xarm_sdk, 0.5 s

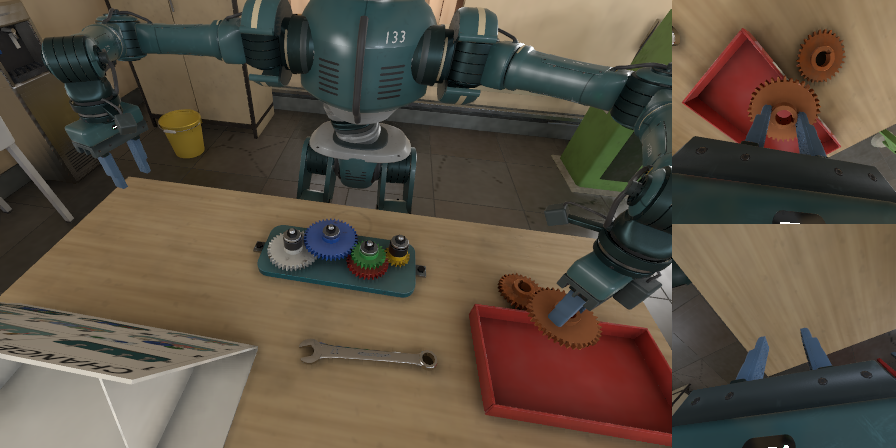R 366 -410 121, -1 0 -100, 97 -25 -1, 46. L 513 364 89, -1 -1 -100, -60 80 0, 35. Base. Camera 822 56 502, -71 -10 -69, -16 99 3
right.set_servo_cartesian([365.8, -410.1, 120.6, -179.7, 0.1, 75.5])
right.set_gripper_position(355)
left.set_servo_cartesian([512.7, 364.0, 88.7, 179.9, -0.5, -143.0])
left.set_gripper_position(271)
base.move(0.0, 0.0, 0.0)

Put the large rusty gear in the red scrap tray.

right.set_servo_cartesian([365.2, -410.3, 120.7, -179.7, 0.1, 75.6])
left.set_servo_cartesian([561.8, 429.9, 61.2, 179.9, -0.1, -143.0])
left.set_gripper_position(191)
base.move(-0.1, -0.1, 0.0)
